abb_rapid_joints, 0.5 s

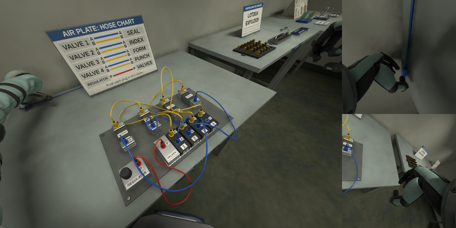R joints 107 85 -46 114 130 -123 95, 499 -259 252, 0 -7 -100, 100 0 0, 12, tips 14 22 90, 15 57 92, 5 37 62. L joints 74 78 -67 33 65 -73 40, 506 799 15, -52 50 -69, -69 -72 0, 12, tips 15 -22 90, 15 -57 92, 5 -37 63. Torso joints 137. Base. Head 9 33. Camera 223 14 379, 64 12 -75, 14 -99 -4
T_ROB_R: MoveAbsJ [106.7,85.4,-46.0,114.1,130.0,-122.9,94.7], vmax, fine, tool0;
T_ROB_R: g_MoveTo 12.2;
T_ROB_R: Set_thumb [14.4,21.9,90.3];
T_ROB_R: Set_index [14.7,56.8,91.5];
T_ROB_R: Set_middle [4.6,36.6,62.2];
T_ROB_L: MoveAbsJ [74.1,77.8,-66.5,32.7,65.0,-73.5,40.2], vmax, fine, tool0;
T_ROB_L: g_MoveTo 12.3;
T_ROB_L: Set_thumb [14.6,-21.8,90.2];
T_ROB_L: Set_index [14.6,-56.7,91.5];
T_ROB_L: Set_middle [5.5,-36.7,62.6];
Set_torso [136.7];
Set_base [0.0,0.0,0.0];
Set_head [8.5,33.3];

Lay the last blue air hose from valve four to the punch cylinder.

T_ROB_R: g_MoveTo 12.3;
T_ROB_R: Set_thumb [14.4,21.7,90.3];
T_ROB_R: Set_index [14.6,56.8,91.4];
T_ROB_R: Set_middle [4.6,36.5,62.2];
T_ROB_L: MoveAbsJ [73.1,76.5,-66.7,31.2,64.3,-72.0,40.6], vmax, fine, tool0;
T_ROB_L: g_MoveTo 12.5;
T_ROB_L: Set_thumb [14.7,-21.6,90.2];
T_ROB_L: Set_middle [5.5,-36.7,62.7];
